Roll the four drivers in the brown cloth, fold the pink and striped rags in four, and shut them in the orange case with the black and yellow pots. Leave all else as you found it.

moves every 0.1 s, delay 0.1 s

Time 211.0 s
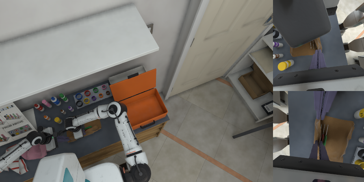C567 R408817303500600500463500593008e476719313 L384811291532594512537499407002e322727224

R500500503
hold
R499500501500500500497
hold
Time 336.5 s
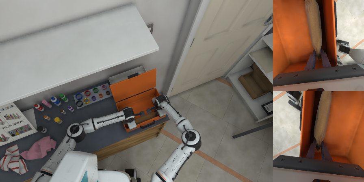C567 R537820339500600500460500592021e567722277 L489820319500600500540500408021e421742289

R499495501 L500494501
R499491502 L499491502
R499486502 L499487502
R500483501 L499482501
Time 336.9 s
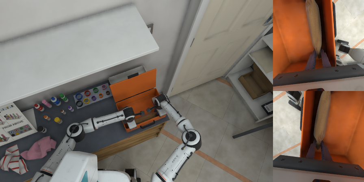C567 R537817340500600500460500592021e567721277 L489817319500600500539500408021e420741289

R500479500 L500478500
R500475500 L500475500
R500470500e503485496 L501471500e499483504
R500467500e502483496 L500467500e499480504
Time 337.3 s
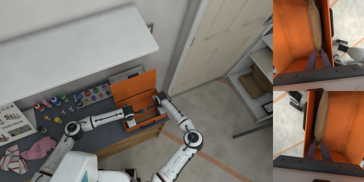C567 R537808340500600500460500592021e568718276 L489808319500600500539500408021e419737291

R500462500 L500462500
R499460500 L500460500
R500466500 L500466499
R500475500 L500476499
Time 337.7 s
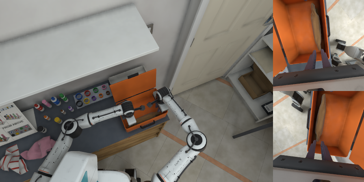C567 R537792340500600500460500592021e569711274 L489792320500600500539500408021e419728292

R500487500 L500487500
hold
hold
hold
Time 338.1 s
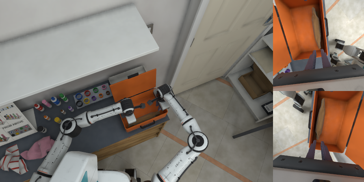C567 R537785340500600500460500592021e569709273 L489785319500600500539500408021e419725292

L490499497500496499503
L477497493501491499507
L464496491501487498500e454502511
L457495489501484498512e448502509
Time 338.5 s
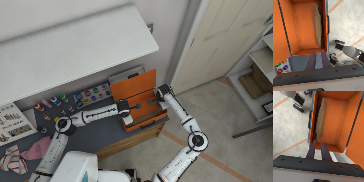C567 R537786340500600500460500592021e569709273 L482784317501600502547501412021e413726294

L454496489501483498500e446503505
L453496490501483498504e449503502
Re499499500 L453496490501483499500
L453497491500483499504
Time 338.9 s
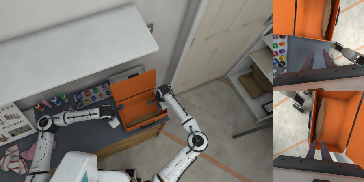C567 R537786340500600500460500592021e569709273 L463783313504600506568501426037e389727296

L454497492501483498500
L453500492502483498504
L453500494503483499500
L453500495504483499504
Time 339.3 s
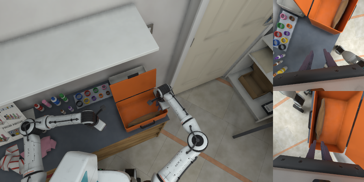C567 R537786340500600500460500592021e569708273 L443782309506599510584500446045e368728292

L453500497504484499500
L453500498504484499503
L453500500505484499500
L453500500505484499504
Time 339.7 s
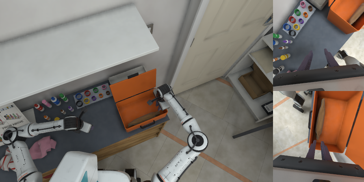C567 R537786340500600500460500592021e569708273 L422782307505598519595501469052e349729282

L452500501505484499500
L452500502505483499503
L453500503505483499500
L453501504504484499500
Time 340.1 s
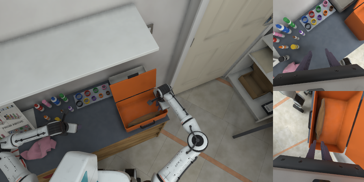C567 R537786340500600500460500592021e569708273 L401782307501596527600501493059e332729266

L452502505504484500500
L452504505504485501500
L453508507504485501500
L454511508504485501503
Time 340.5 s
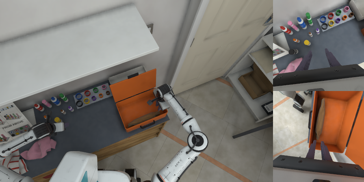C567 R537786340500600500460500592021e569708273 L380783309494594533599500517059e322728248

L463510507503488501500
L474507506502492501500
L487503503501496501500
L496501501
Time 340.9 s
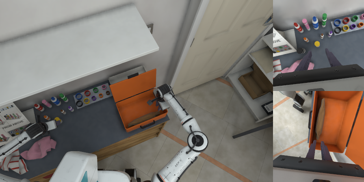C567 R537785340500600500460500592021e569708273 L366787312488593535595500532062e319727238

hold
hold
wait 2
L498508505
L496517511500500500496
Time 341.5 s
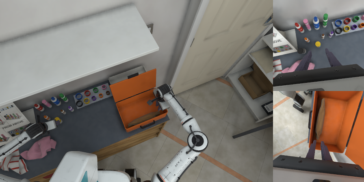C567 R537785340500600500460500592021e569708273 L366787312488593535595500532062e319727238

L494526516
L494530517501500500494e503505508
L494530516
L495527515
